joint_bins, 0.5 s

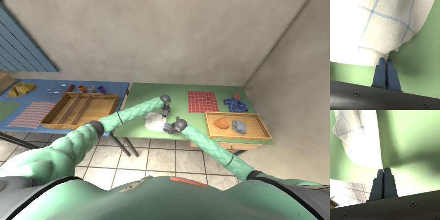R joints 10 30 -47 113 36 -62 56, 560 1 842, 24 52 -82, -4 -83 -55, 2. L joints 42 23 -69 90 46 -89 146, 705 0 844, 0 1 -100, 100 -7 0, 2. Torso joints 916. Base. Head 0 52. Camera 138 -1 1668, 61 0 -79, 0 -100 0

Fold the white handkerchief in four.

124 145 134 123 163 148 106 0 127 114 124 116 122 132 137 0 128 128 128 128 128 128
